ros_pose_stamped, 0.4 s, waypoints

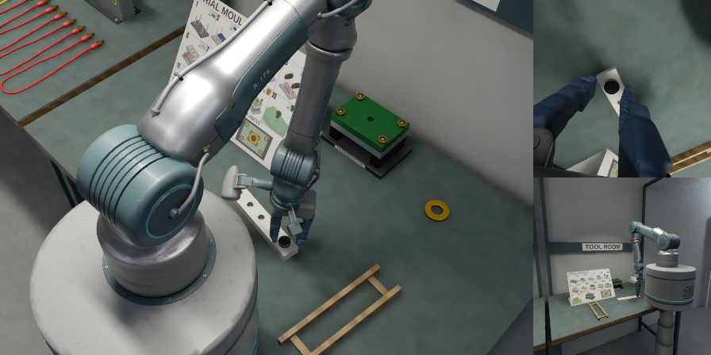R 331 32 65, -8 9 -99, -65 75 11, 40. Base. Camera -178 -449 1156, 43 44 -79, 71 -70 0
pose: {position: {x: 0.3306, y: 0.0324, z: 0.0651}, orientation: {x: 0.349, y: -0.935, z: -0.054, w: 0.021}}
gripper: {position: 0.0404}
base: {forward: 0.0000, left: 0.0000, turn_left: 0.000}

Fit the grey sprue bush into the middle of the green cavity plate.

pose: {position: {x: 0.3337, y: 0.0331, z: 0.0359}, orientation: {x: 0.345, y: -0.936, z: -0.058, w: 0.023}}
